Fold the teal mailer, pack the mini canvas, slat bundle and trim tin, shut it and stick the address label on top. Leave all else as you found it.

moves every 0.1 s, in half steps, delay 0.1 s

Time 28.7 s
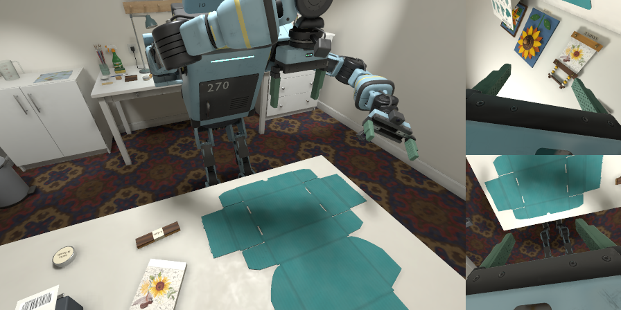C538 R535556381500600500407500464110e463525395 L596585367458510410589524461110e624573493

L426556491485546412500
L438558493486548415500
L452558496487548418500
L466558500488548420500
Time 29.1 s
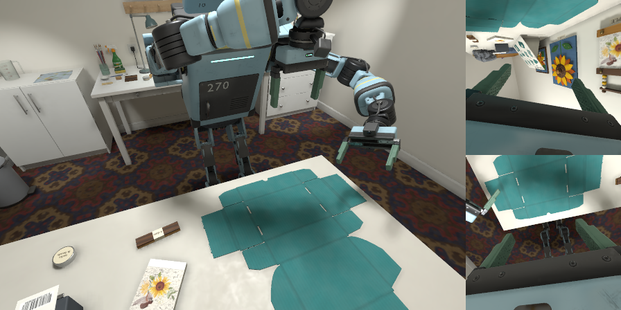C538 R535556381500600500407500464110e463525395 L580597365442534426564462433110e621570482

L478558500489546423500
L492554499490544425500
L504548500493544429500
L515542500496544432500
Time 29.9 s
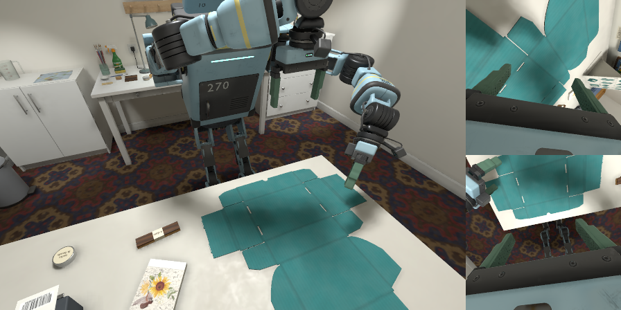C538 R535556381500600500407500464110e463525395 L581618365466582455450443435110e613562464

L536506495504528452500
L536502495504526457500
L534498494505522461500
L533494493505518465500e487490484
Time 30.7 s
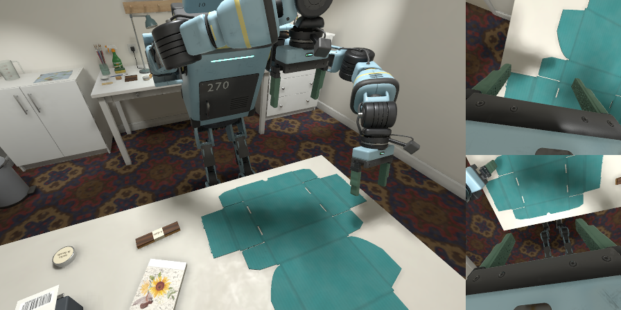C538 R535556381500600500407500464110e463524395 L596618363506593465409491460110e607555456

L510494497502506490500
L504498500502502494500
hold
L500500500
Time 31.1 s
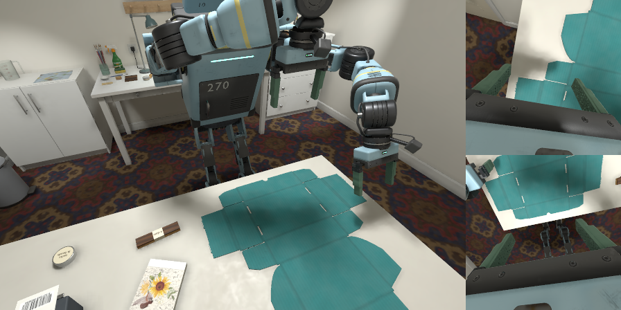C538 R535556381500600500407500464110e463525395 L598617362513593466407500464110e606554455

hold
hold
R481538471494500498460e468504483 L500512500498500499460
R462576442491500496460e444524467 L500526500498500499460
R450592429491500496460e433542463 L498534499500500500460
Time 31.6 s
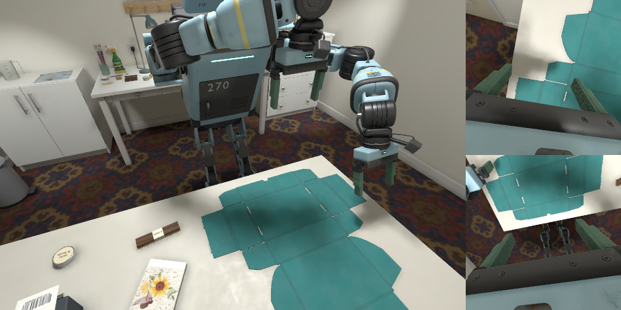C538 R534559379501600498407500463103e461525394 L598618362513593466407500463101e606554455

R454590431489500496460 L499530497500500500460
R455590433489500496460 L500532500500500500460
R456590436489500496460 L502530501500500500460
R455588435489500496460 L500532500500500500460
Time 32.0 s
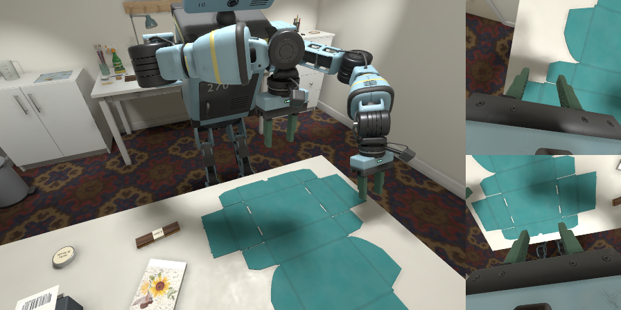C538 R523579363504599490407500464046e447535387 L598625362513593466407500463043e605558455

R455590433489500496469 L500536500500500500472
R455590433490500494500 L500540500
R457588434489500496500 L501542498
R455588433487500495500 L500548500
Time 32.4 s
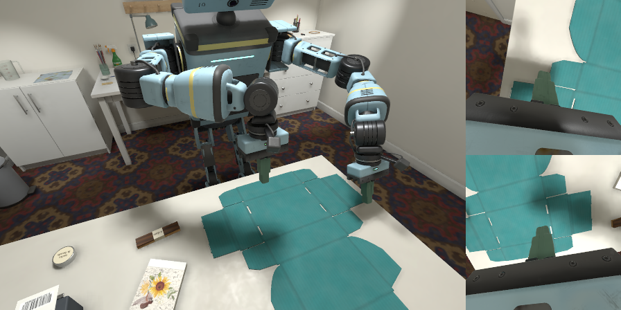C538 R514599349507598482407500464000e437545383 L598633362513593466407500463000e604562454

R455590433487500495500 L500550500
R455588433489500496500 L500540500
R456588436489502496500 L500528500
R462584442489502496500 L500522500
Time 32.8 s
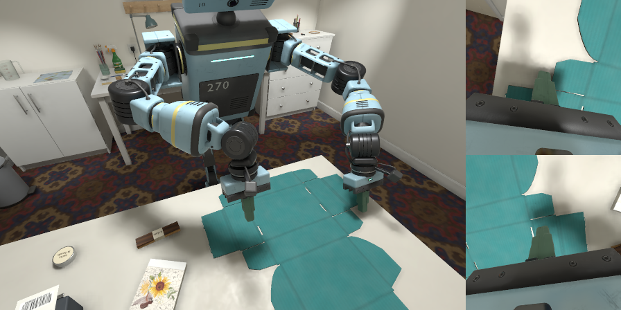C538 R504619334510596473407500464000e430556383 L598643362513593466407500463000e602567453

R469578453491500496500 L500520500
R481568471 L500514500
R494560487498500499500
R501546496
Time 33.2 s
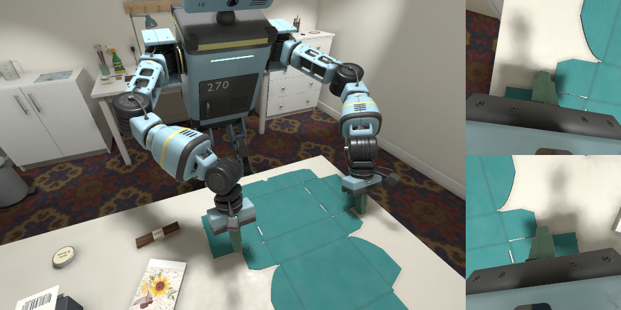C538 R496636324512594467407500464000e429565384 L598645362514593465407500463000e601568453

R503532499
R501522498
R501520498
R501514498
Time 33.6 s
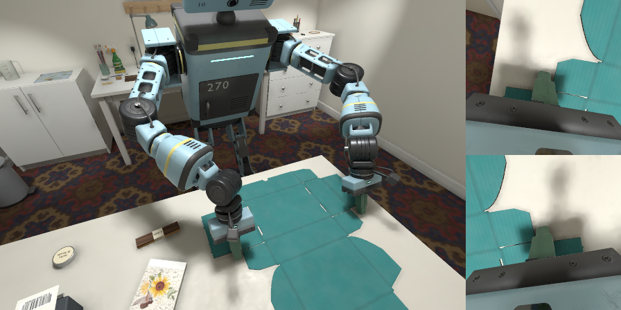C538 R496644324513594467407500464000e431569385 L598645362514593465407500463000e601568453

hold
hold
R500510506 L496512505
R496508516502500501500 L494510510
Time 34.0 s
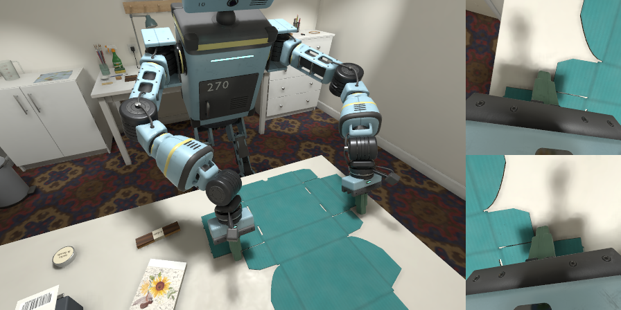C538 R496644324513593467407500464000e431569385 L598645362514593465407500463000e601568452

R486506531507500503500 L491508518
R474508546515500506500 L486508525
R464508553520500508500 L478508534509500504500
R459508555522498509500 L468508543517500507500
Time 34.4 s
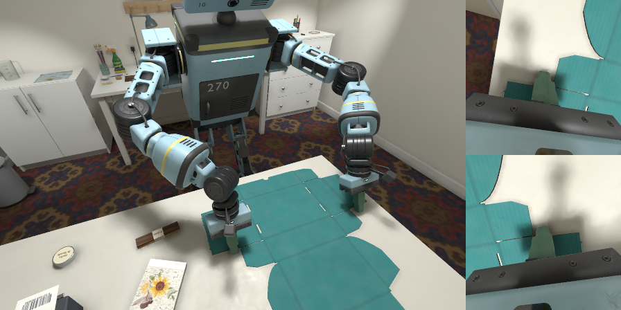C538 R493644329511595472407500464000e427568385 L597645365514592465407500463000e603568454

R458508559526498510500 L461510551522500509500
R461508560526500510500 L458510557524500509500
R470508555522500509500 L459510561526500510500
R476508544519500507500 L463512563525500512500
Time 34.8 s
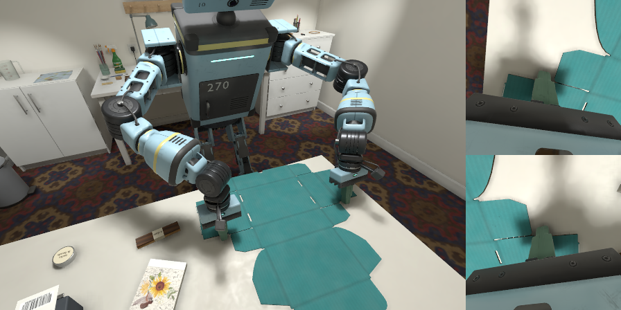C538 R486644341506599487407501463000e420567385 L589645375509597479407500463000e605566456

R487508527 L469512557522500511500
R494506515 L475510546519500507500
L484510530513500505500
R497506507503500503500
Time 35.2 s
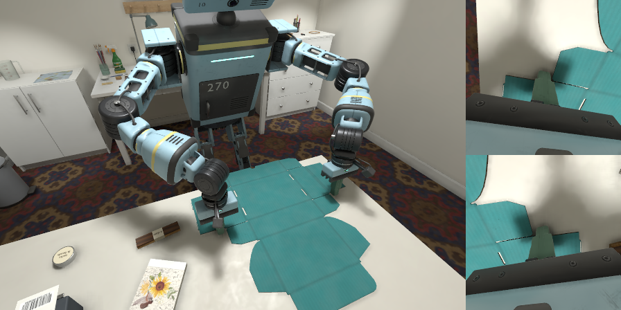C538 R484644344504600492407501463000e418567385 L584645384503600492407500463000e607566457

hold
R498506506504500501500
hold
hold
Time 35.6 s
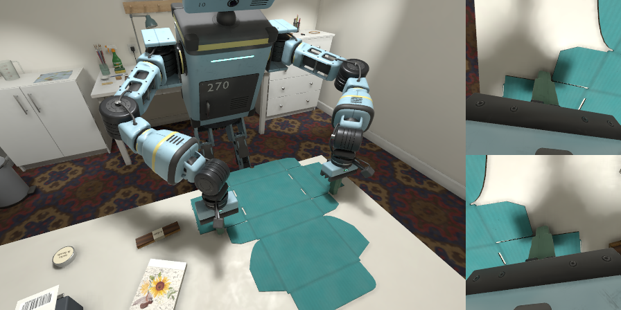C538 R484644345503600493407500463000e419567385 L584645385503600492407500463000e607566458

R504494491507500503500 L493476506504500501540
R509484478513502505500 L484448502504500501540
R509488476509502504500 L461448489500500500540
R504508491 L435478490500502500540
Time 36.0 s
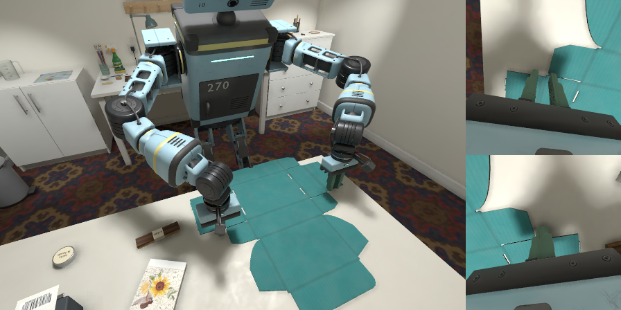C538 R485642341501600499407500464000e423567385 L581638385502600493407500463028e607563458

R501518498 L422490487500502500540
R499516497 L420492486500500500540
R500510500 L419494488500500500540
L423496489500500500532e462494466
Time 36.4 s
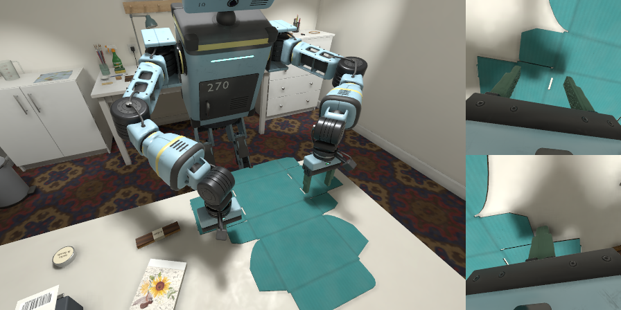C538 R485645341500600500407500464000e426568385 L564635382503600493407500464086e601562451

L432508488
L446522490
L472534495
L492540499
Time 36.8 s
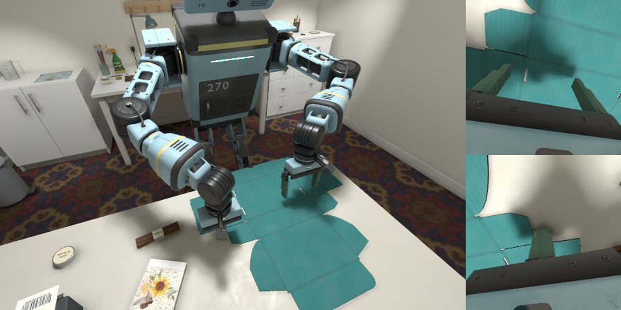C538 R485645341500600500407500464000e426568385 L551638380503600493407500464110e593563444

L501536498500502500500
L501526498
L501522498
L500520500
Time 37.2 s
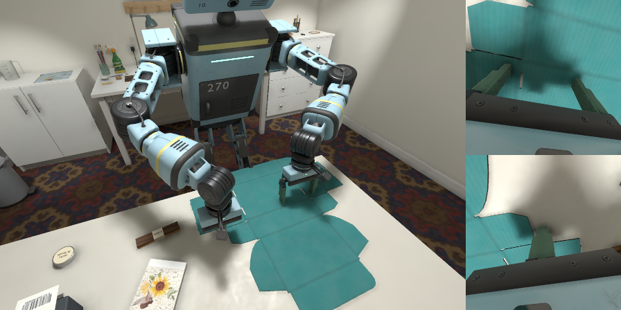C538 R485645341500600500407500464000e426568385 L551644380503600493407501464110e591567444

L500520500
L500520500
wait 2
R504508501 L499526502
R508506501502498501500 L498530506499498504500
R517506505
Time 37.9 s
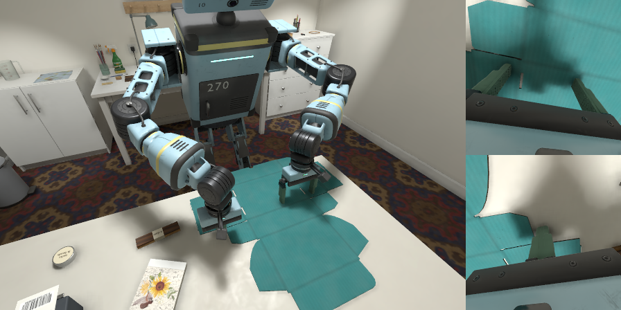C538 R485645341500600499407500464000e426568385 L551645380504600493407501464110e590567444

R525506508
R526504510
R522502509
R519496505
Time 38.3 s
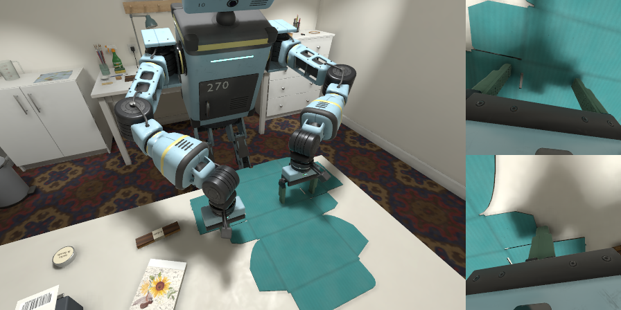C538 R487645342499600500407499464000e428569385 L551645380504600492407501464110e590567444

R519488505502498494500
R520480508507498483500
R522478509512498470500
R526480510515498461500
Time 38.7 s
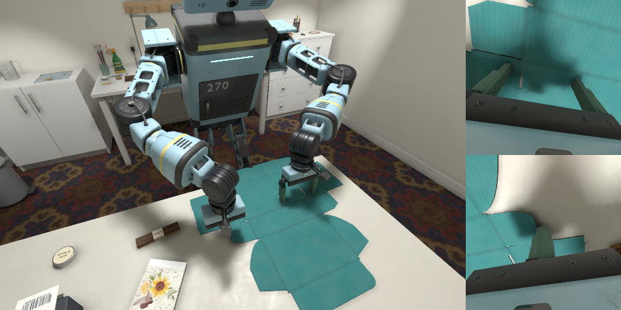C538 R488642342502600501407502464000e427568384 L551645380504600492407501464110e590567444

R532480512517498455500
R537484515518498453500
R543490517520498454500
R560488523517498462500
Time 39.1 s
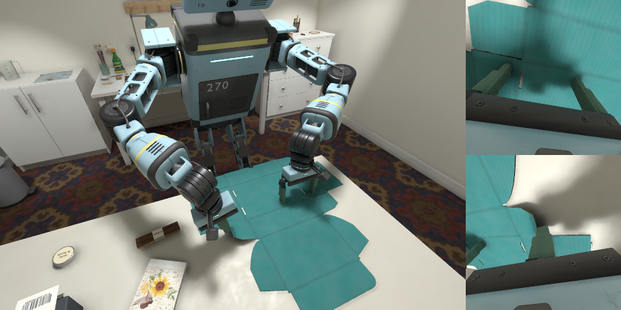C538 R490638342530595511412532466000e417571386 L551645380504600492407501464110e591567444

R567482526510500474500
R560474521503500493500
R555480519496500509500
R555490519493500517500
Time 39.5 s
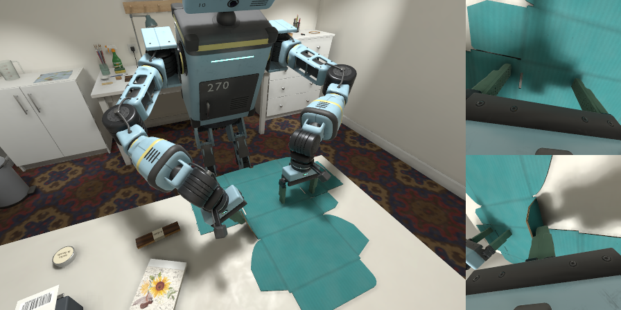C538 R502634348547586519420550468000e419574386 L551645380504600493407501464110e591567444

R553500519492500520500
R551516518491500522500
R547528516491500524500
R536538518493500519500
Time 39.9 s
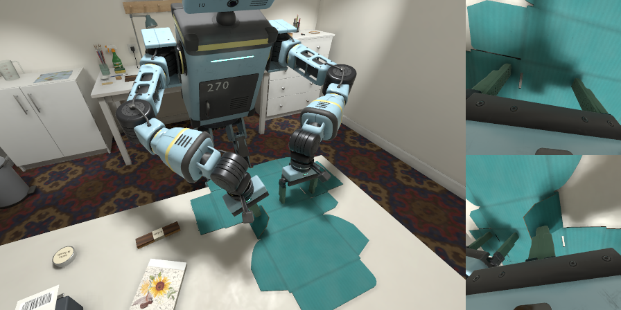C538 R514633352533593513413536465000e431570385 L551645380504600493407501464110e590567444

R520536525496500511500
R490516548e474496496
R468492571497500501500e433484491
R460488585492502499500e421482493
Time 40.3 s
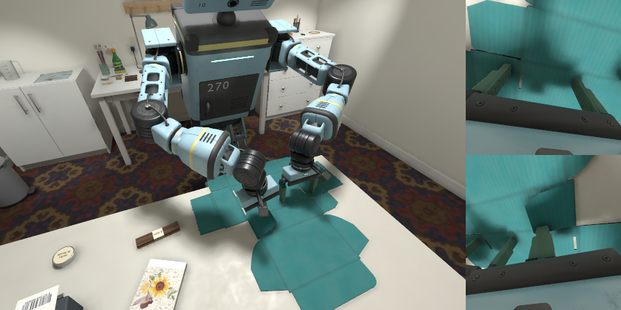C538 R518639360524597510410526464000e436570385 L551645380504600493407501464110e590567444

R462496597487502499500
R466500603486502499500
R467502607483504500500
R466506609481504499500
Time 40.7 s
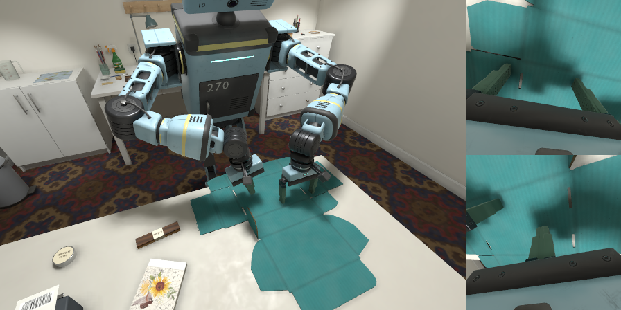C538 R509637381525597499410523463000e421567385 L551645380504600493407501464110e590567444

R466506609481504499500
R468504610483504500500
R469504608481504499500
R470514598481504499500
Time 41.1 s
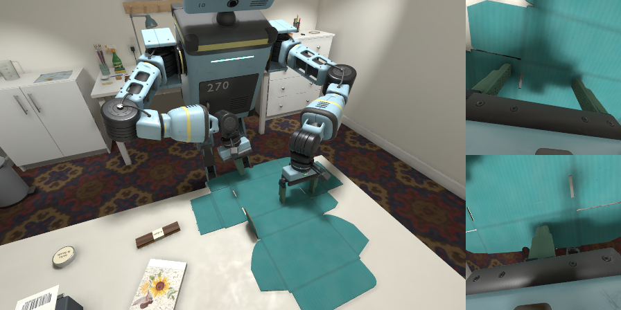C538 R502638405525595484409518463000e418570386 L551645380504600492407501464110e590567444

R476526583483504500500
R491544539489502500500
R505560493
R512556468
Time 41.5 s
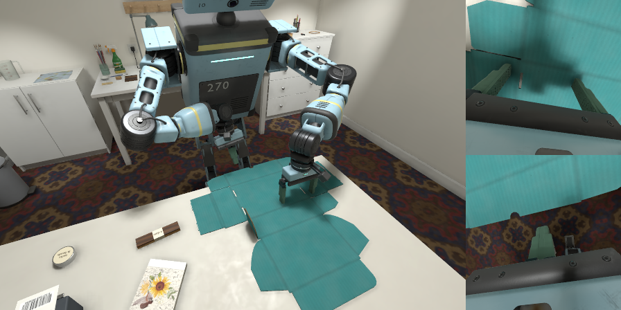C538 R497643422526592471408514464000e425581388 L551645380504600492407501464110e590567444

R515538461
R512502470
R507470483
R505454487
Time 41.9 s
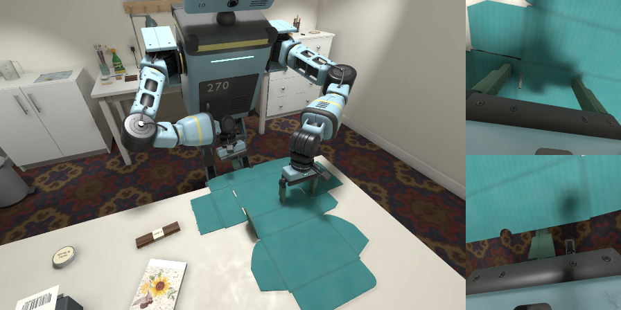C538 R500651416525592471408514464000e424582389 L551645380504600493407501464110e590567444

R507454481
R512454470501500496500
R517454462504500491500
R520454454507500488500
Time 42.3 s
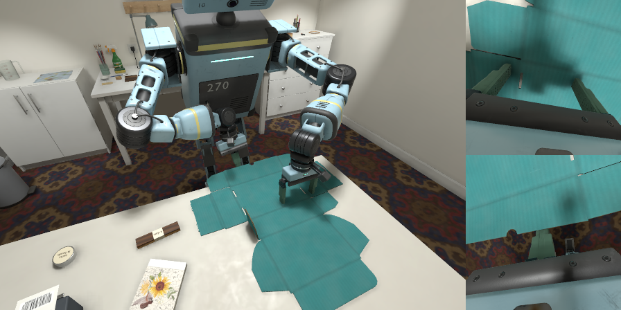C538 R500641413526593473408515463000e423576387 L551645380504600492407501463110e590567444

R521460452513498490500
R520470450518498492500e467462496
R521478446523496492500
R522488444526494493500
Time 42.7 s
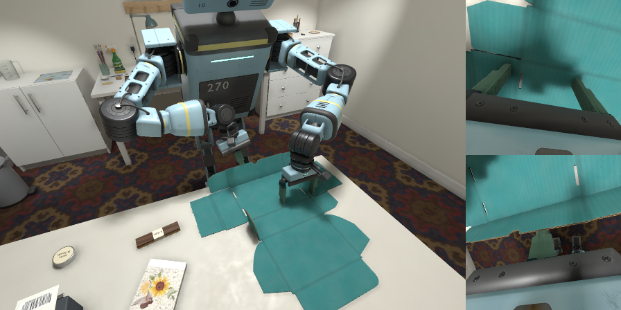C538 R504632405533593482410525464000e416568385 L551645380505600492407501462110e590567444

R521498446528494494500
R522506444526494493500
R520516448523494492500
R515514463515496495500
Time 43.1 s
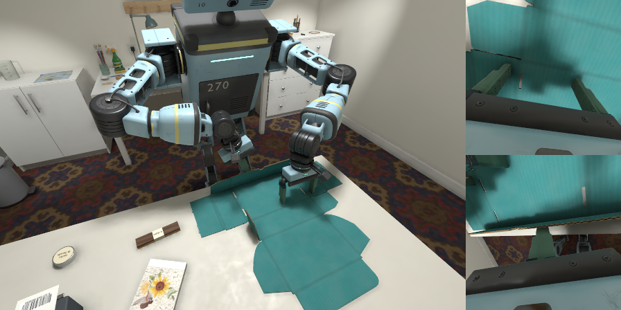C538 R508631395537593503413536466000e413566386 L551645380505600492407501462110e590567444

R507508483505498498500
hold
hold
R461506511497498514540
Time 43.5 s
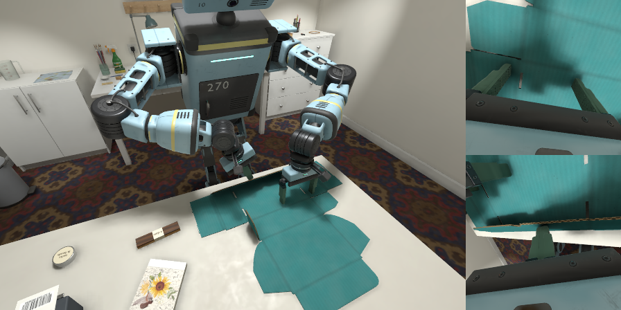C538 R509632391540591510415541466000e413567386 L551645380505600492407501462110e590567444

R423506526494496526540
R409506531493496529540
R409506529494496532540e471474502
R407510513494498528540e463476507
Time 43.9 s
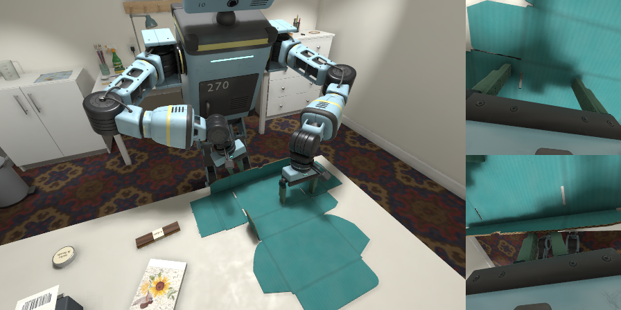C538 R496633396526596508411527463030e408564386 L551645380505600492407501462110e590567444

R406514493495498519540
R404518477496498516540
R404520465497500512536
R408520460498500510500
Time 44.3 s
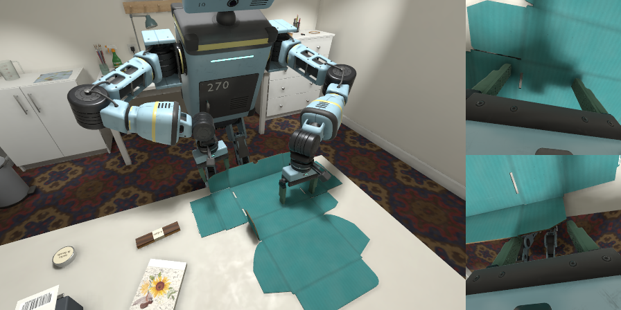C538 R476636396510599503409510461088e397561390 L551645380504600492407501462110e590567444

R421520456496500509500
R461514446497500507500
R505506438e520492486
R534502434
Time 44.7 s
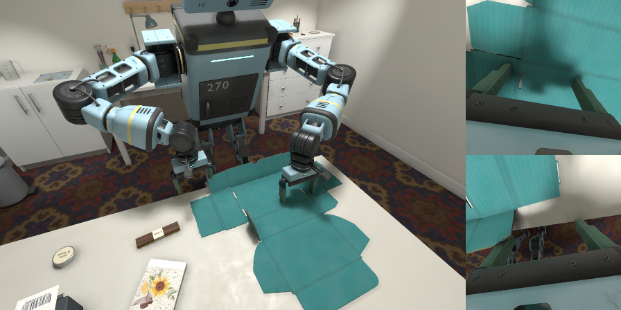C538 R460639386504600501408504461110e386560395 L551645380505600492407501462110e590567444

R547502441
R556502455
R565502472
R570502491
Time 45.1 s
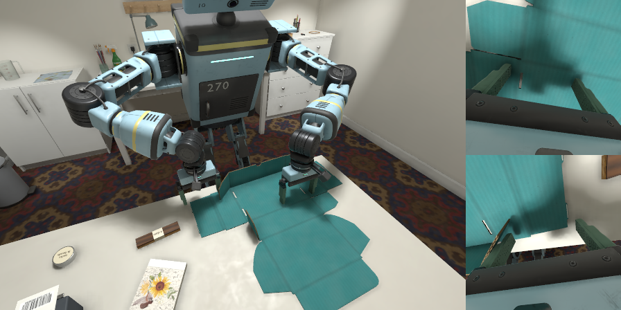C538 R469639374503600502408504460110e396560389 L551645380505600492407501462110e590567444

R567502509
R559502531
R547502544
R530502548e526498495
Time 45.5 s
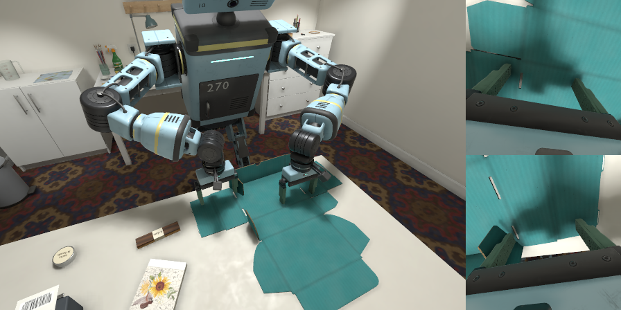C538 R483639376503600501408503461109e409562386 L551645380505600492407501462110e590567444

R521500540496500499500
R524496505475500492500
R535492471453500484500
R542488452444500478500
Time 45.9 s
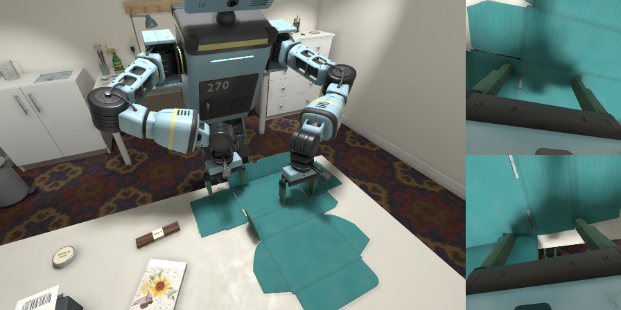C538 R489639383505600493408502461110e413561385 L551645380504600492407501462110e590567444

R538490457446500479500
R520502488463500485500
R500514515480500492500
R499524508
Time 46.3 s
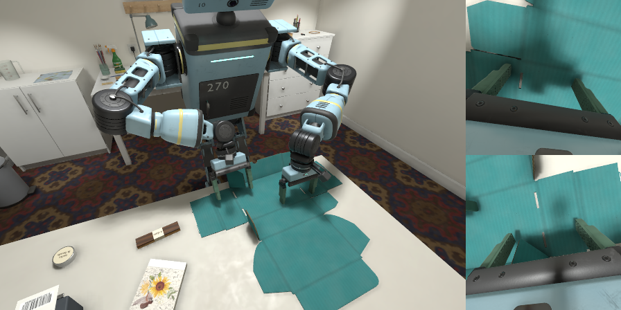C538 R496637377519588457408500460110e415564385 L551645380504600492407501462110e590567444

R505526487
R512518470
R515510461
R518512460
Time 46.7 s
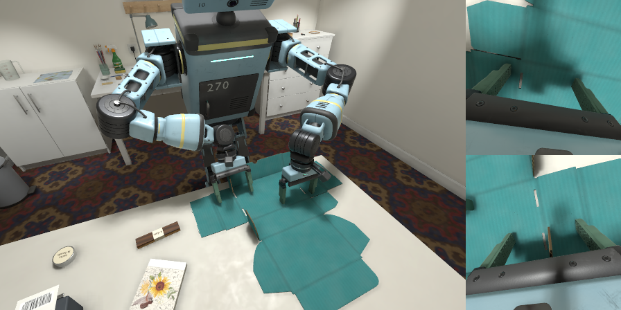C538 R497641375520587454408500460110e416566385 L551645380505600492407501462110e590567444

R514516465
R509522476
R505526487
R501524496
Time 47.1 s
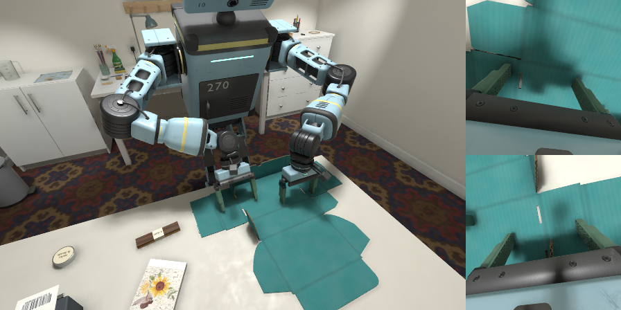C538 R500642368520587455408500460110e418567385 L551645380505600492407501462110e590567444

R501524496498500499500
hold
hold
L496492509502502505490
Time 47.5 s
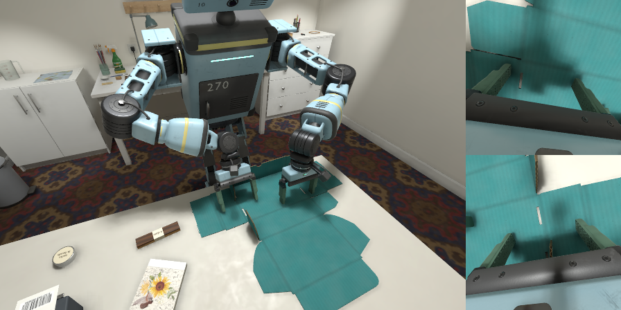C538 R500643368519587454408500461110e419567385 L551645380505600492407501462110e590567444

L502454518504502506500
L521422540502500507500
L536420572503498508500
L543432588507498509500
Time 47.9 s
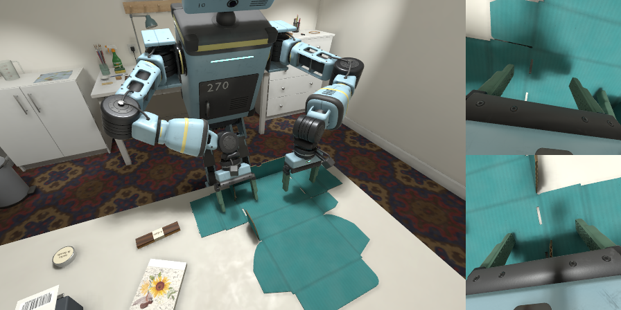C538 R500643368519587455408500461110e419567385 L553633387502600494407499462100e597562447

L543438594508498507500
L541460604
L540480612503500503500e564480589
L538496616
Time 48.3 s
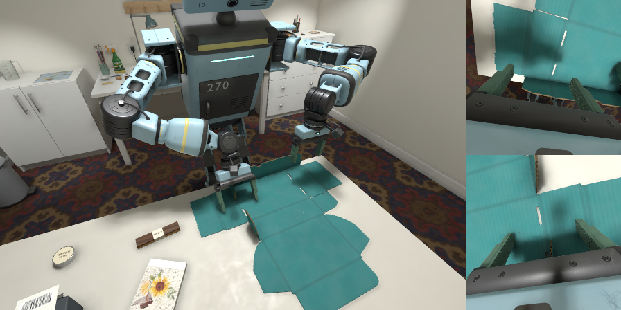C538 R500643368519587455408500461110e419567385 L562622410498600497408497461100e613555464

L535508614
L528538593503500499500
L523566563
L516584530
